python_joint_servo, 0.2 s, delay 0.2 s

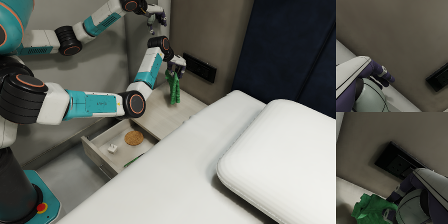R joints 79 8 -34 65 9 -80 40, 826 -110 310, 0 1 -100, 97 -25 0, 3, tips 16 38 123, 21 56 121, 4 56 123, -12 50 120, -28 52 107. L joints 92 3 -37 77 11 -87 36, 820 1 512, 26 0 -97, -97 0 -26, 59, tips 15 -10 122, 21 -85 123, 4 -85 123, -13 -86 120, -27 -87 105. Torso joints 37. Camera 28 -778 1035, 55 48 -69, 69 -73 4
right.servo_j([1.384, 0.141, -0.588, 1.134, 0.162, -1.396, 0.698])
right.gripper.move(0.003)
right.move_thumb(0.016, 0.038, 0.123)
right.move_index(0.021, 0.056, 0.121)
right.move_middle(0.004, 0.056, 0.123)
right.move_ring(-0.012, 0.050, 0.120)
right.move_little(-0.028, 0.052, 0.107)
left.servo_j([1.614, 0.044, -0.653, 1.336, 0.193, -1.527, 0.621])
left.gripper.move(0.059)
left.move_thumb(0.015, -0.010, 0.122)
left.move_index(0.021, -0.085, 0.123)
left.move_middle(0.004, -0.085, 0.123)
left.move_ring(-0.013, -0.086, 0.120)
left.move_little(-0.027, -0.087, 0.105)
torso.move(0.037)

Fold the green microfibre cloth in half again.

right.servo_j([1.332, 0.045, -0.402, 1.132, 0.006, -1.405, 0.578])
right.gripper.move(0.000)
right.move_thumb(0.016, 0.053, 0.117)
right.move_index(0.021, 0.049, 0.119)
right.move_middle(0.004, 0.052, 0.122)
left.servo_j([1.613, 0.044, -0.653, 1.335, 0.193, -1.526, 0.621])
left.gripper.move(0.060)
left.move_middle(0.004, -0.084, 0.123)
